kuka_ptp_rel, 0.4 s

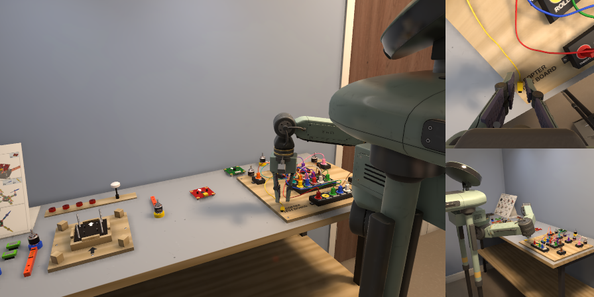R joints 64 98 -75 123 -76 98 -81, 616 -11 57, 0 0 -100, -62 -78 0, 20. Torso joints 589. Base. Camera -170 516 539, 88 -35 -31, -39 -92 -5

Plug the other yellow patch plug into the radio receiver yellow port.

PTP_REL {A1 0.22, A2 -1.33, A3 -2.32, A4 1.97, A5 -2.23, A6 -1.55, A7 0.86}
